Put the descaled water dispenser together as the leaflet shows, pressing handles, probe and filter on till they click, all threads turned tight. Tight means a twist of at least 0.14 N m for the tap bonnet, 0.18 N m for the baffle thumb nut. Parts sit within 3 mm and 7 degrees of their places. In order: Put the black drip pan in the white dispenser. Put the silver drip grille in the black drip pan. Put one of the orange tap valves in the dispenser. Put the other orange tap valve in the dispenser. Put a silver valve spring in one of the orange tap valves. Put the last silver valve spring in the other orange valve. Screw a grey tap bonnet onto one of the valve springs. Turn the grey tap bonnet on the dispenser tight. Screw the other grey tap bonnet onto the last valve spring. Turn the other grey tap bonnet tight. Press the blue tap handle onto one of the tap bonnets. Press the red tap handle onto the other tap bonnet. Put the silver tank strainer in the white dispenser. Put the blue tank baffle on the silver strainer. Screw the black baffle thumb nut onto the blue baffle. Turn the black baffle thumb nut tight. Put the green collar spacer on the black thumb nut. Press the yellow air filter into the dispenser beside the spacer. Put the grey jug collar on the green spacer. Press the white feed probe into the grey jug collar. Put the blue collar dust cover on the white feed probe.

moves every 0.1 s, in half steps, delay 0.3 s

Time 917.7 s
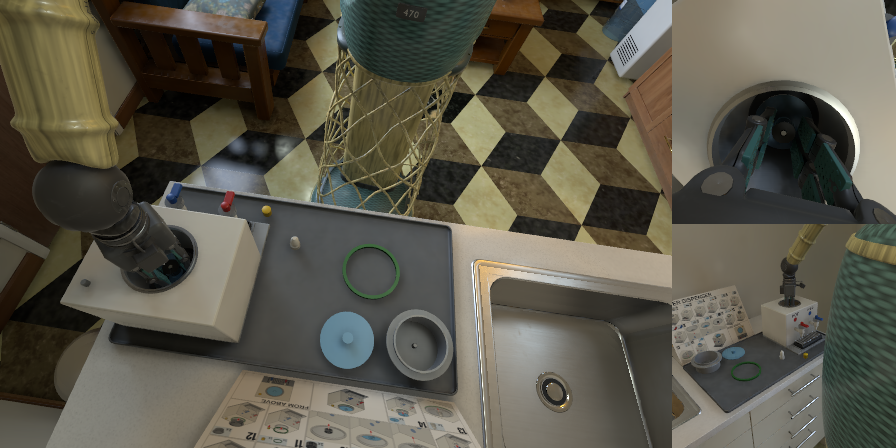C562 R436636298499600499576501566031e444489379

R500498500500396500500
R498500500500392500500
R500500500500394500500e437528526
R502500500500394500500
R504500500500392498500e443532526
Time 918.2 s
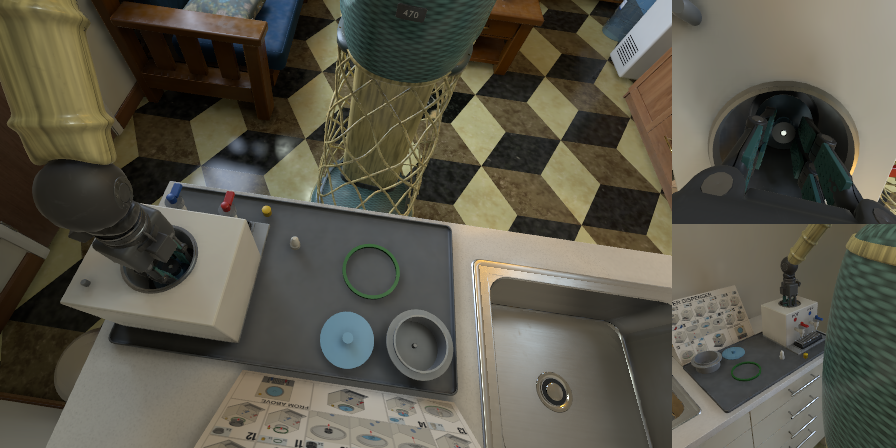C562 R435636298499600499513501599031e432493384

R502500500500392498500
R500500500498394500500
R500500500498394500500
R502500500500392500500
R502500502500392500500e461536517
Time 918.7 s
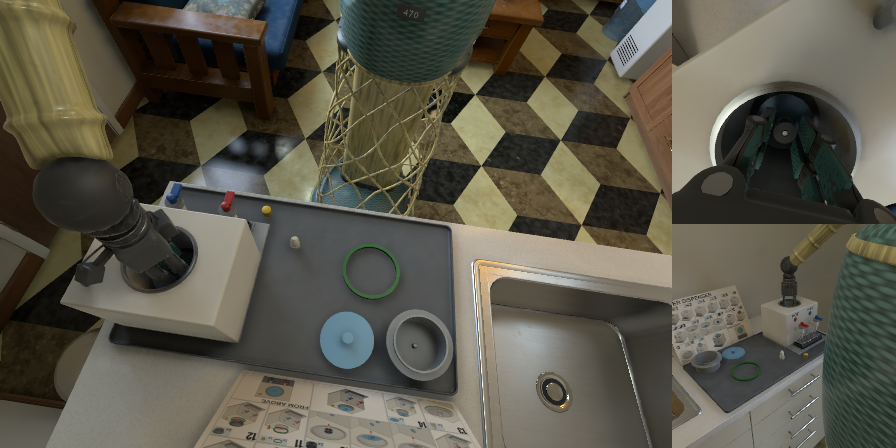C562 R436636298499600499423500564031e416503390

R500500500500394500500
R500500500500394500500
R502500500500392500500
R502498500500392500500
R502500500500392500500e478530511
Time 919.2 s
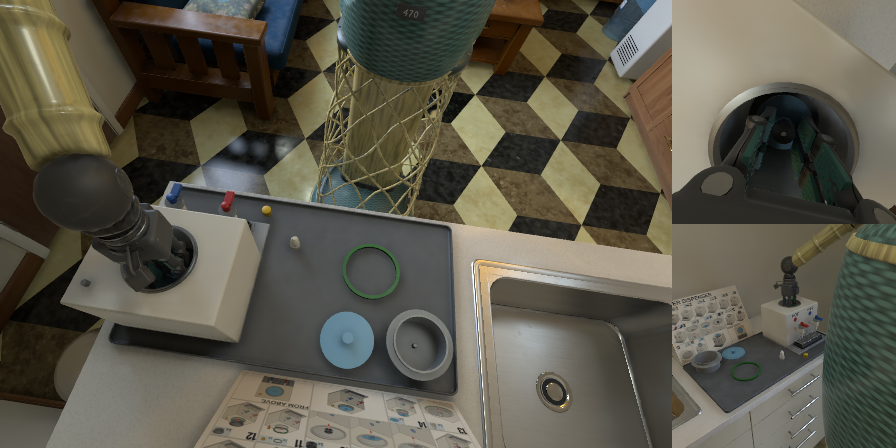C562 R435636298499600499405499468031e405513395

R502500500500394500500
R502500502502396500500
R502498500500396500500
R500500500500396500500
R500500500500398500500
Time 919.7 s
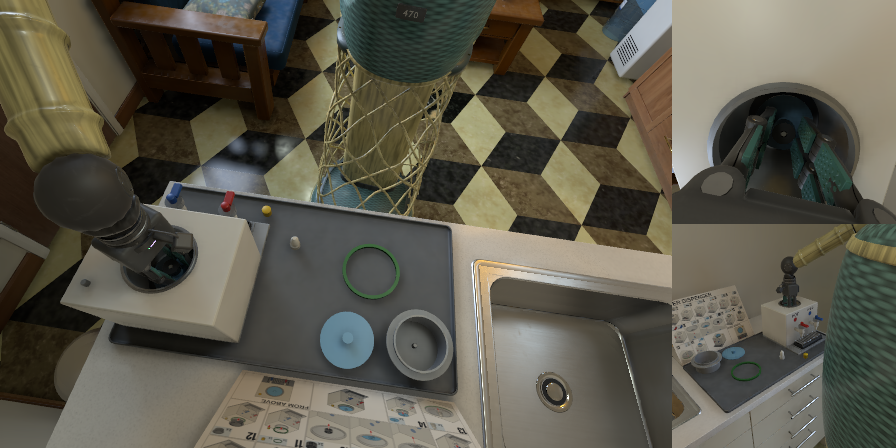C562 R436636298499600499476499403031e399521399

R502498500500398500500
R502500500500398500500
R502500500500398500500
R502500500500398500500
R500500500500398500500
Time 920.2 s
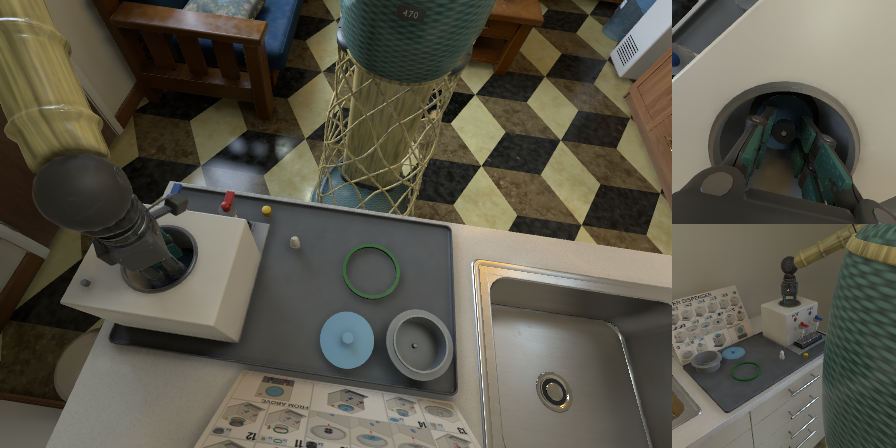C562 R435636298500600499567499426031e395528401

R500498500500398500500
R502500502500416500500
R502498500500456500500
hold
hold
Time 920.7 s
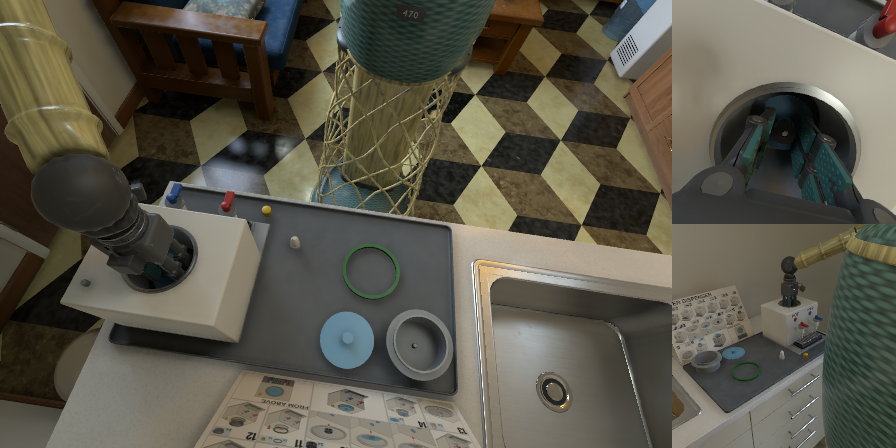C562 R435636298500600499600500507031e392533402

hold
R502500500500500502490
hold
hold
R500498500500502500500
R500498500500520500500
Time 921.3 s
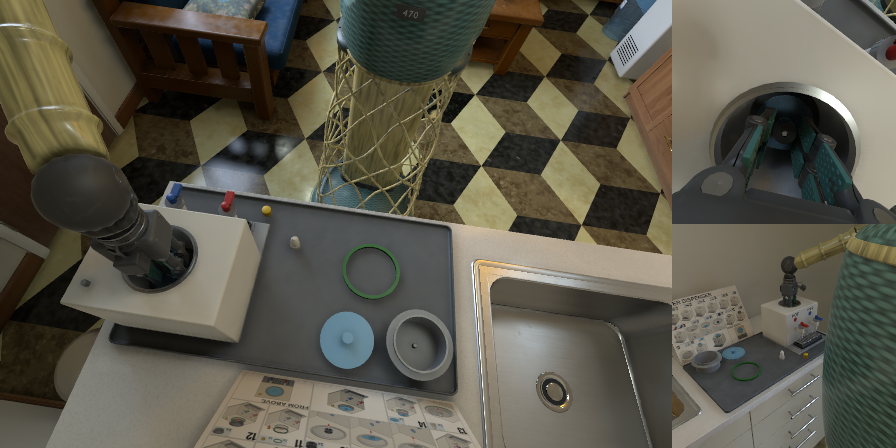C562 R436636298499600499599501513023e392533402

R500500500500560500500e506484498
R500500500500592500500
R500500500500602500500
R502500500500602500500
R502500500500602500500
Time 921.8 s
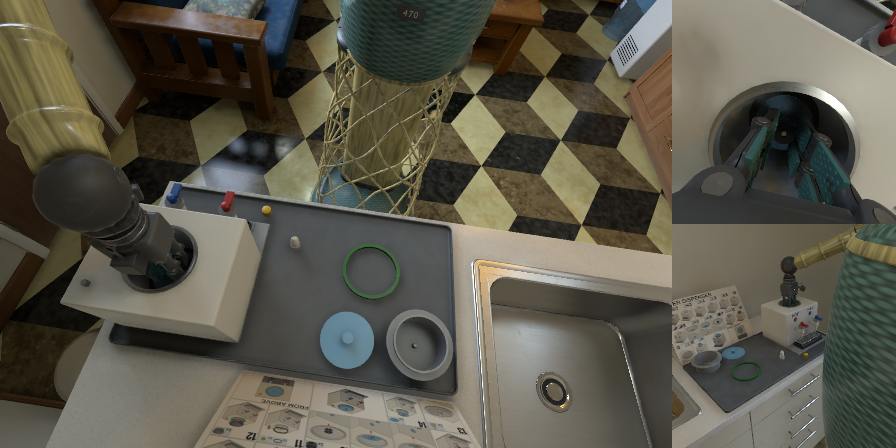C562 R436636298500600499599500483023e393531401

R502500500500604500500
R502500500500604500500
R502500500500602500500
R502500500500602500500
R502500500500602500500e520470489
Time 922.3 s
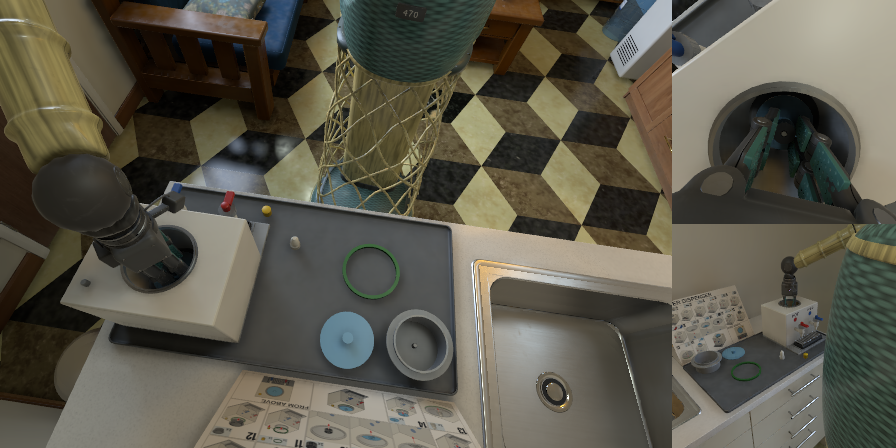C562 R435636298500600499550499414023e395527400

R502500500500604500500
R502500500500606500500
R502500500500608500500
R502500500502608500500
R502500500502608500500e532464483
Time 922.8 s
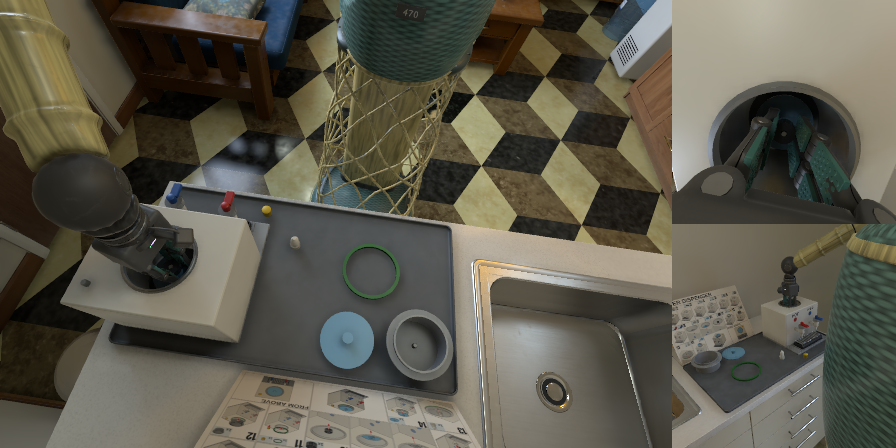C562 R435636298500600499448499414023e401518398

R502500500500608502500
R502500500500608502500
R502500500500608500500
R502500500500608500500
R502500500500606500500e547460479
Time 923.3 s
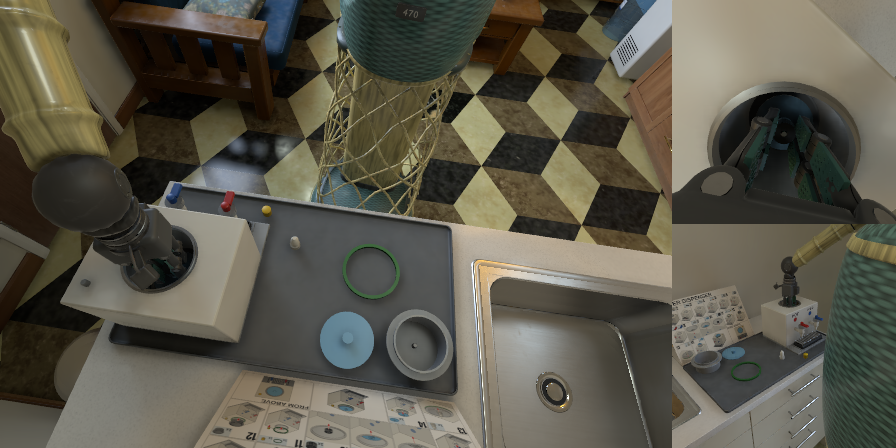C562 R435636298500600499401500489023e407511395

R502500500502606500500
R502500500502608502500
R502500500502608502500
R502500500500608500500e561464472
R502500500500608500500
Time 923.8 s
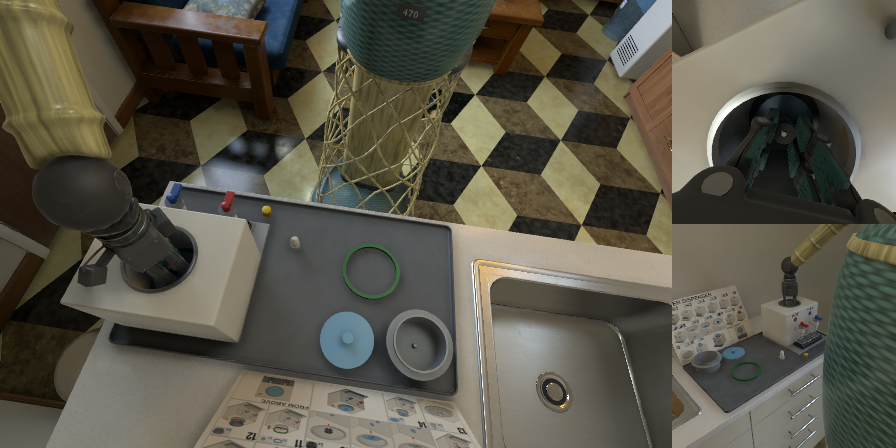C562 R435636298500600499446501584023e421500388

R502500500502608502500
R502500500502606502500
R502500500502602502508
R502500500500566500500
R502498500500524500500
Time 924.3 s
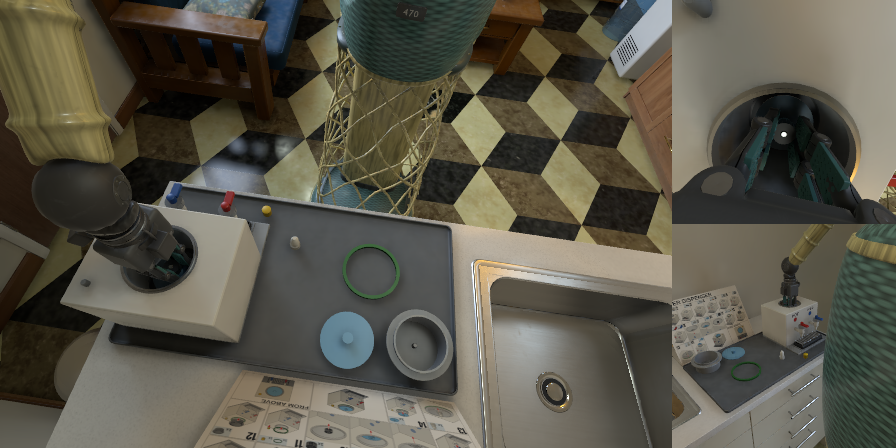C562 R435636298500600499544501590023e437491381

R498498502
R498498502500494500500
R502500500500458500500e484506506
R502500500500418502500
R500500500500398502500
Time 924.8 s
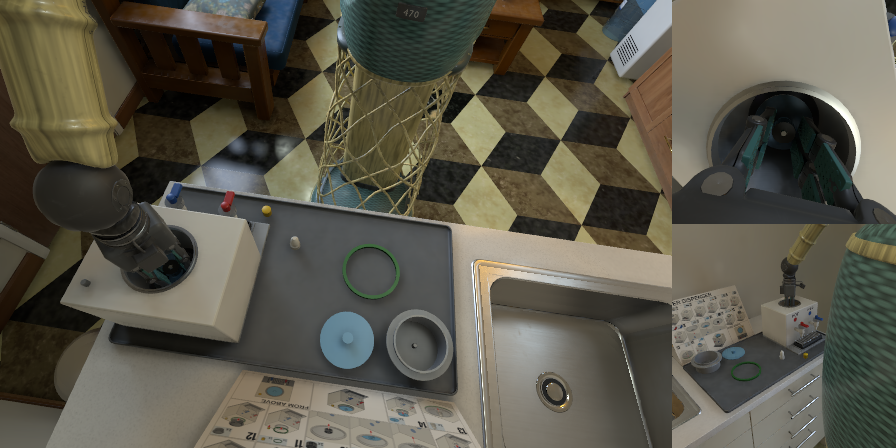C562 R435636298500600499575501566031e441490380

R500498500500392500500
R500500500500392498500
R500500500500392500500
R502500500500394500500e447534524
R502500500500394500500
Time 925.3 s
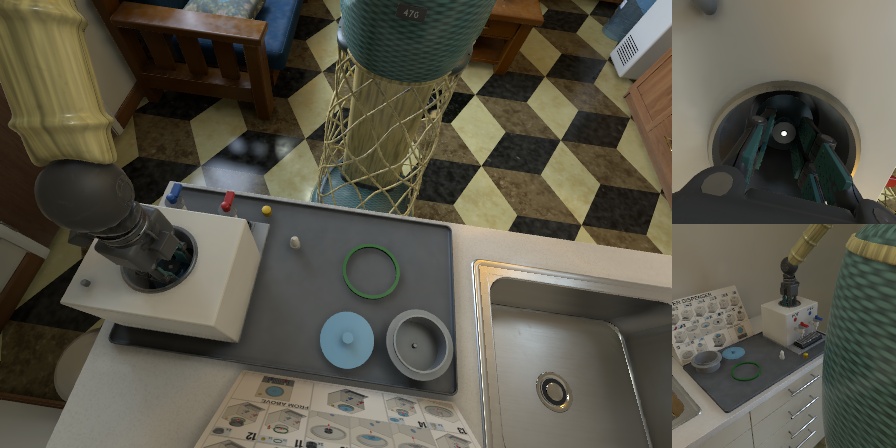C562 R436636298499600499503501600031e426496386

R502500500500392500500
R500498500500392500500e453536521
R500500502500394498500
R500500500500394498500
R502500500500392500500e468534515
